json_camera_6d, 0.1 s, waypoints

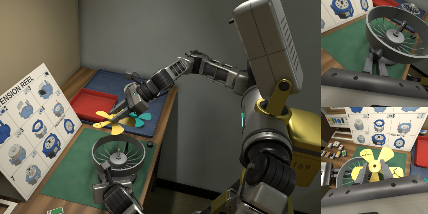R -160 31 1017, -79 59 17, -25 -57 78, 34. L -172 248 949, -32 0 95, 95 -8 32, 12. Base. Camera 1670, 12 -82 -56
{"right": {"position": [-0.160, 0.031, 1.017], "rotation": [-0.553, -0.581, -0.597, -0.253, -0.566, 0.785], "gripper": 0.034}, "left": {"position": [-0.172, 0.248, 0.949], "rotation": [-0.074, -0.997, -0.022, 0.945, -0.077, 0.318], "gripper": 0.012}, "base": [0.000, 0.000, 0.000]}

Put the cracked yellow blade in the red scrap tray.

{"right": {"position": [-0.186, -0.006, 1.077], "rotation": [-0.559, -0.591, -0.581, -0.222, -0.569, 0.792], "gripper": 0.024}, "left": {"position": [-0.172, 0.249, 0.950], "rotation": [-0.071, -0.997, -0.014, 0.945, -0.072, 0.320], "gripper": 0.000}, "base": [0.000, 0.000, 0.000]}
